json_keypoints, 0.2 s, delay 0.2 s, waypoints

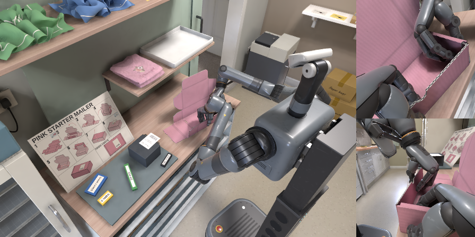R 502 -147 892, -60 12 -79, 7 99 10, 5, tips 18 35 122, 24 56 123, 6 58 123, -14 59 120. L 488 -17 890, -14 4 -99, -97 21 14, 1, tips 14 -24 123, 23 -41 121, 6 -42 122, -13 -47 121. Base. Camera -211 750 1933, 55 -44 -71, -62 -78 0
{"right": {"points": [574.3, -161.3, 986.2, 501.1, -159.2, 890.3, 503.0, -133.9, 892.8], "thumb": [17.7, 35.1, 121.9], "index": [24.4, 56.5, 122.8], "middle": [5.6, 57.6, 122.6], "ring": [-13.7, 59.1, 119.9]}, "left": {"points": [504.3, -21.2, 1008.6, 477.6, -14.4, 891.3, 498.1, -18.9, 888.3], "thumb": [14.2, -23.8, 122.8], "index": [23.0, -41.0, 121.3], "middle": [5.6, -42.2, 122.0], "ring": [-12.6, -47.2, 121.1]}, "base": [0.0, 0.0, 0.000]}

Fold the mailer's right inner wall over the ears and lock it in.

{"right": {"points": [574.8, -162.0, 962.9, 494.4, -158.0, 873.1, 496.8, -133.0, 875.6], "thumb": [17.7, 34.1, 121.9], "index": [24.4, 57.5, 122.8], "middle": [5.6, 58.6, 122.6], "ring": [-13.8, 58.9, 119.9]}, "left": {"points": [507.8, -23.5, 1007.3, 481.2, -17.1, 890.1, 500.5, -21.4, 887.1], "thumb": [17.2, -46.8, 115.8], "index": [22.0, -30.0, 115.3], "middle": [5.6, -38.2, 120.0], "ring": [-12.2, -47.8, 121.0]}, "base": [0.0, 0.0, -0.001]}
